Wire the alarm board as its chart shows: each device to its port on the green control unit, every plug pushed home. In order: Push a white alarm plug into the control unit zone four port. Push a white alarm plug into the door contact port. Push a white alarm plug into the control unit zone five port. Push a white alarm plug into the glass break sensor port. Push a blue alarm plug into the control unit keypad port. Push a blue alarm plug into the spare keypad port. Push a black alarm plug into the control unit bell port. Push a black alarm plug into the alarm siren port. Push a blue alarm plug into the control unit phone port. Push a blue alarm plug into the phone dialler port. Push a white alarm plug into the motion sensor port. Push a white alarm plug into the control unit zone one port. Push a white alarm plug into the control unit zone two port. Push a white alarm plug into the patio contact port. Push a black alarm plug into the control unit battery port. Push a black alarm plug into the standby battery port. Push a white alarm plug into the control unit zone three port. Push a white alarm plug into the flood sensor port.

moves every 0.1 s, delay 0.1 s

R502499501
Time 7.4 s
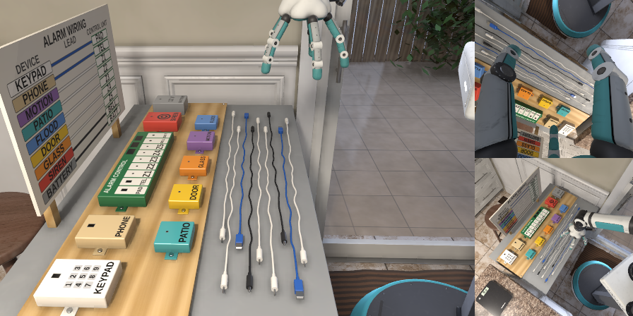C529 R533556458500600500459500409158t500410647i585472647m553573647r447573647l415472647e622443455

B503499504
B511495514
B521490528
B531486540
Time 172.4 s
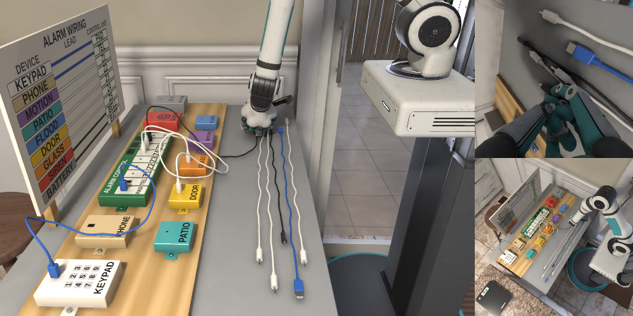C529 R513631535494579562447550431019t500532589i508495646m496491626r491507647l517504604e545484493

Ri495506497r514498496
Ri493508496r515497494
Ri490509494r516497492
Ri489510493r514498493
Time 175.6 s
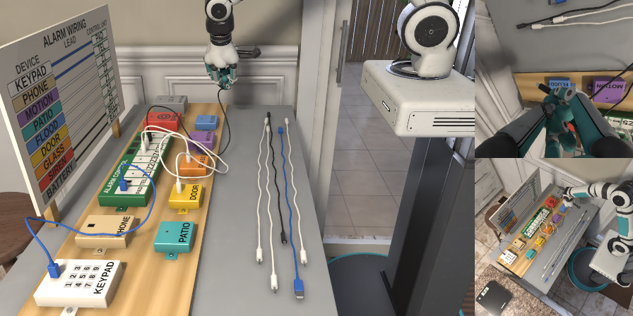C529 R484594535500598520407507463016t500532588i504496644m496491626r493501644l518504604e561472501

R461499509472511514500
R461500509472509516500
R460501509473508518500
R459502509474508520500
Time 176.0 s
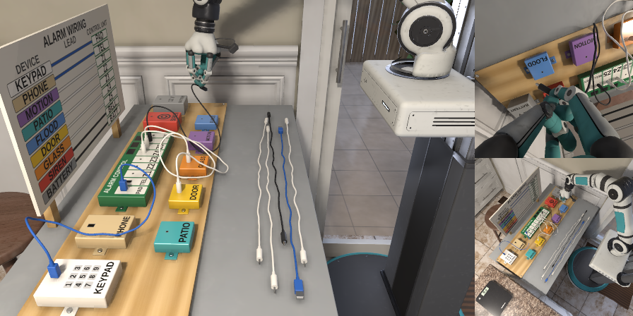C529 R465593538480596479405476481016t500532588i504496644m496491626r493501644l517504604e555480514

R457503509476508522500
R454505509478508524500
R454515508480508525500
R457527507482508523500
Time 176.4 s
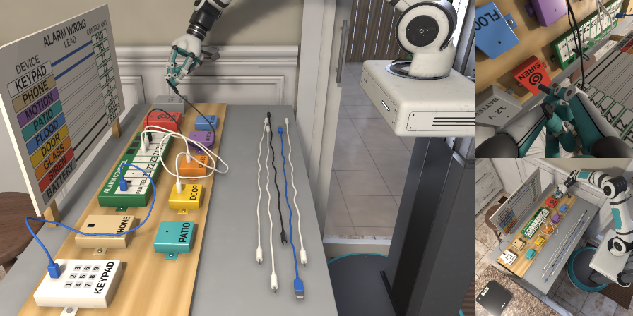C529 R444594541448572454417444505016t500532588i504496644m496491626r493501644l518504604e547495525

R470533505488506515500
R485532502494503507500
R495521499
R499510499
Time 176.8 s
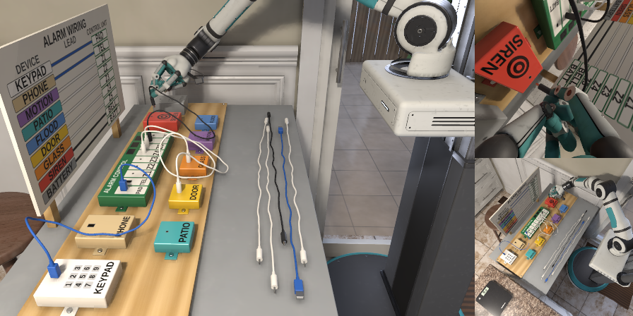C529 R432605543434554448430432519016t500532589i504496644m496491626r493501644l518504604e541509530

R500503499
hold
hold
hold
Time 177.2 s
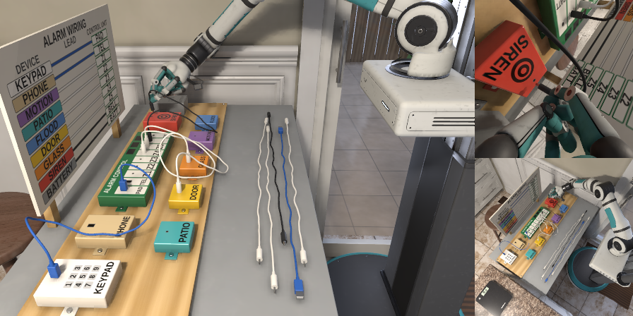C529 R431608543433553448430431520016t500532588i504496644m496491626r493501644l518504604e540512531

R502499499
hold
R500500498
R497503496502500500500
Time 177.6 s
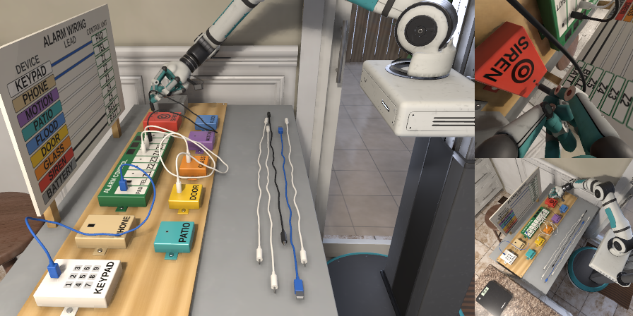C529 R431608543433553448430432520016t500532589i504496644m496491626r493501644l518504604e541512531

R496505495
R497506497
R500505500501501499500
R503503501502501498500
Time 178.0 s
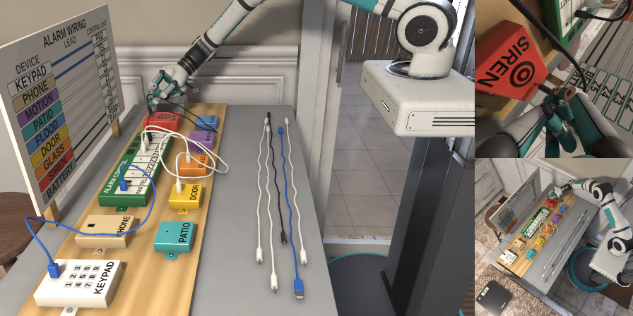C529 R429611541433554449430431519016t500532588i504496644m496491626r494501644l518504604e539513530

R504502501504500495500
R504502501506500492500
R502502500508500489500
R501502498509500487500
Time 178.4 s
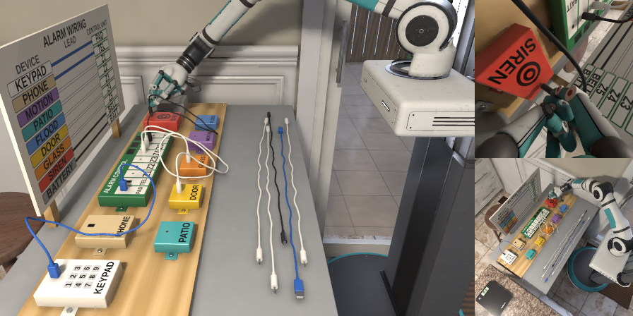C529 R431612542440566455423438514015t500532589i506497645m496491626r496504644l518504604e539511528

R500501498508500489500
hold
hold
R502502500501501499500
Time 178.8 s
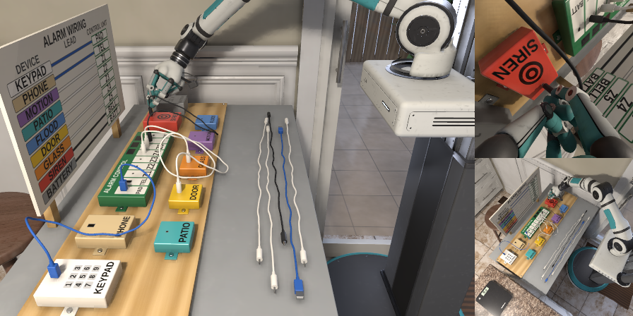C529 R430612542446574459417445510015t500532588i506497645m496491626r496504644l518504604e538509526

hold
hold
R502504500
R502506501
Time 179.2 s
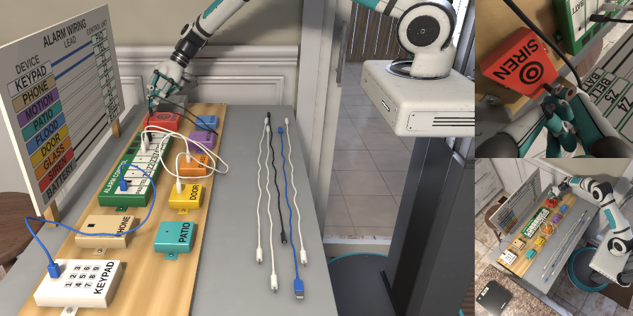C529 R430612542446574460417445510015t500532588i506497645m496491626r496504644l518504604e539509525

R503509501
R503511500
R503512499
R502512499
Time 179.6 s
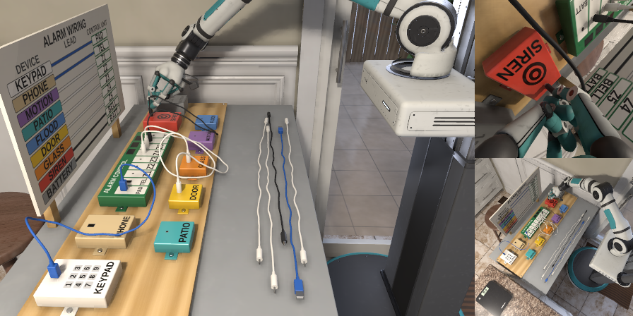C529 R431613543446574460417444510016t500532588i508499645m496491626r497506645l518504604e538510526

R502510499
R502511499
hold
hold
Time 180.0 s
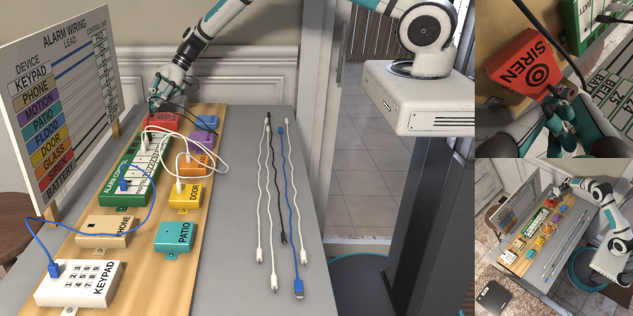C529 R431614543445574460418444510017t500532588i508500645m496491626r498507645l518504604e538511526

R500506498
R499501497
R499498497
R499496498i488504492r509487490
hold
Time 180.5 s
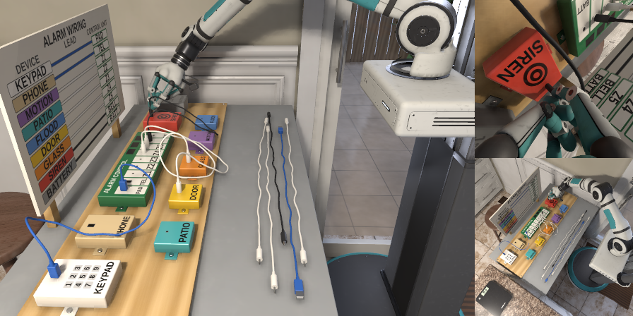C529 R431614543446574460417445510016t500532589i506497645m496491626r496504645l518504604e538510526

R501497499
hold
hold
Ri506498500r498504500
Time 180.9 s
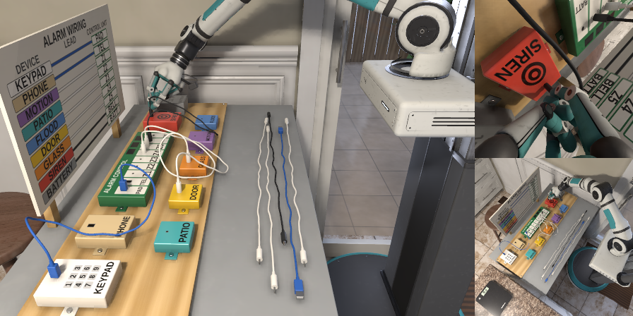C529 R430613542446575461417445510015t500532588i505496645m496491626r495502644l518504604e538510525

Ri508498501r495507501
Ri508498501
Ri508498502r494508502
Ri503500501r499504501
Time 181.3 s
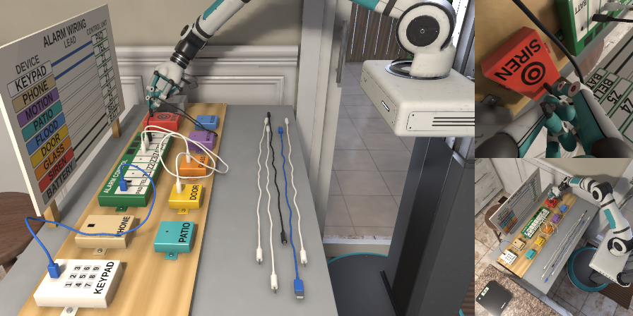C529 R430613542446574461417445510021t500532589i513493645m496491626r490509645l518504604e538509525

Ri501501501r501502501
Ri499502501
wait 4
R502499499
hold
